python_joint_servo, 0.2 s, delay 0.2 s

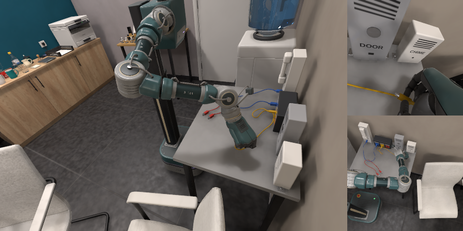R joints 25 77 -47 99 51 -55 72, 480 -426 61, -7 21 -98, 77 -61 -19, 0, tips 18 36 105, 19 56 107, 7 45 62, -10 43 56, -22 42 51. Torso joints 749. Base. Camera 473 -906 624, -38 67 -64, 92 36 -17
arm.servo_j([0.445, 1.348, -0.814, 1.736, 0.889, -0.963, 1.252])
arm.gripper.move(0.000)
arm.move_thumb(0.018, 0.036, 0.105)
arm.move_index(0.019, 0.056, 0.107)
arm.move_middle(0.007, 0.045, 0.062)
arm.move_ring(-0.010, 0.043, 0.056)
arm.move_little(-0.022, 0.042, 0.051)
torso.move(0.749)
base.move(0.000, 0.000, 0.000)

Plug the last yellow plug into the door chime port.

arm.servo_j([0.519, 1.184, -0.768, 1.532, 0.803, -1.219, 1.578])
arm.move_thumb(0.022, 0.058, 0.091)
arm.move_index(0.024, 0.034, 0.090)
